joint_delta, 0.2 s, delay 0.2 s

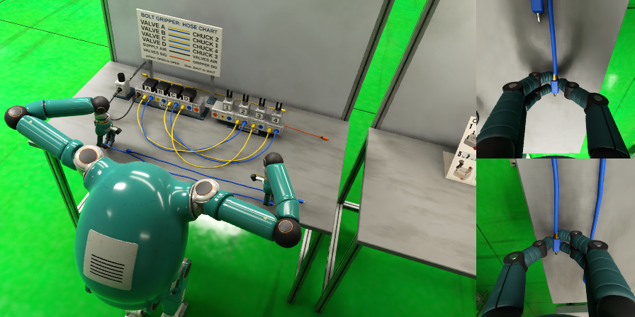R joints 126 139 -88 139 103 -92 30, 281 -440 27, 0 -7 -100, 100 -5 0, 5, tips 0 -11 145, 12 11 146, -12 13 147. L joints 135 113 -92 142 105 -90 51, 336 328 26, 0 7 -100, -100 8 0, 6, tips 0 11 145, 12 -11 146, -12 -13 147. Torso joints 322. Base. Camera -707 -496 1293, 67 14 -73, 29 -95 8

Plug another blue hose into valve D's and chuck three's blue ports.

R569449608476612404418495t500521489i500484492m500481491 L561414574451600396423494t500481490i500515493m500518492 B500500500
